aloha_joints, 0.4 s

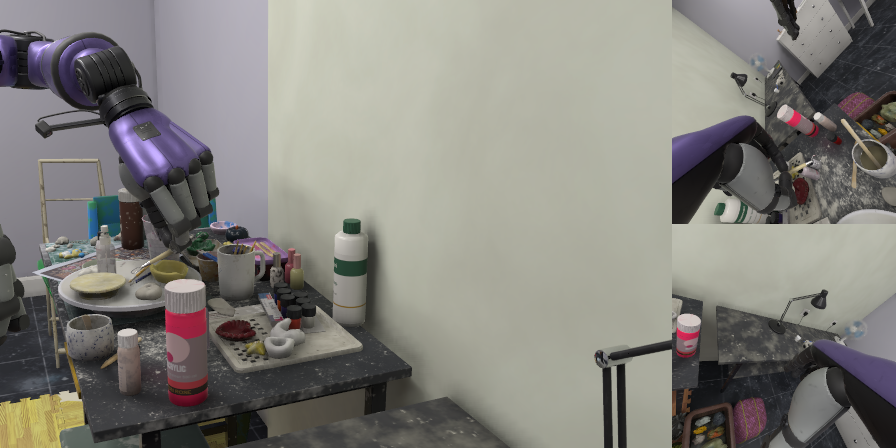R joints 100 17 -84 115 61 -98 94, 662 25 269, 0 0 -100, 100 0 0, 168, tips 26 -18 216, 37 182 218, 7 183 219, -22 184 213, -49 181 180. L joints -26 86 30 129 69 -50 2, 634 547 170, 22 18 -96, -80 60 -7, 0, tips 30 -70 194, 32 -96 197, 12 -78 112, -18 -74 101, -38 -72 91. Torso joints 396. Camera 1278 -495 551, -31 91 -27, 94 33 3
[-0.459, 1.496, 0.517, 2.256, 1.207, -0.874, 0.027, 0.00, 0.030, -0.070, 0.194, 0.032, -0.096, 0.197, 0.012, -0.078, 0.112, -0.018, -0.074, 0.101, -0.038, -0.072, 0.091, 1.747, 0.291, -1.471, 2.000, 1.056, -1.718, 1.642, 1.00, 0.026, -0.018, 0.216, 0.037, 0.182, 0.218, 0.007, 0.183, 0.219, -0.022, 0.184, 0.213, -0.049, 0.181, 0.180, 0.396]

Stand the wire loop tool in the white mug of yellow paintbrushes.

[-0.464, 1.314, 0.601, 2.340, 1.052, -0.934, -0.241, 0.00, 0.030, -0.070, 0.194, 0.031, -0.095, 0.196, 0.012, -0.078, 0.112, -0.017, -0.074, 0.100, -0.038, -0.072, 0.092, 1.747, 0.290, -1.472, 2.001, 1.054, -1.719, 1.644, 1.00, 0.026, -0.018, 0.216, 0.037, 0.182, 0.218, 0.007, 0.183, 0.219, -0.022, 0.184, 0.213, -0.049, 0.181, 0.180, 0.396]
